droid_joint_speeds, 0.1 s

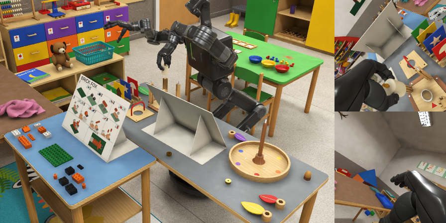R joints 41 68 -4 137 18 -77 55, 514 -379 1063, 73 -23 -64, 61 -19 77, 96, tips 15 -12 123, 21 106 124, 4 106 125, -13 107 122, -28 104 102. L joints 139 24 -94 127 94 -100 111, 374 74 992, -3 12 -99, -97 -24 0, 30, tips 15 -25 124, 23 -70 125, 7 -70 125, -10 -43 56, -22 -42 51. Torso joints 171. Base. Camera 1268 1744 1812, -41 -76 -51, -88 47 2

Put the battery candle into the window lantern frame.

[0.00, 0.00, 0.00, 0.00, 0.00, 0.00, 0.00, 0.00, 0.000, 0.000, 0.000, 0.000, 0.000, 0.000, 0.000, 0.000, 0.000, 0.000, 0.000, 0.000, 0.000, 0.000, 0.000, -0.05, -0.05, -0.04, 0.05, -0.06, 0.03, 0.10, 0.84, 0.000, 0.000, 0.000, 0.000, 0.000, 0.000, 0.000, 0.000, 0.000, 0.000, 0.000, 0.000, 0.000, 0.000, 0.000, 0.000, 0.000, 0.000, 0.00]
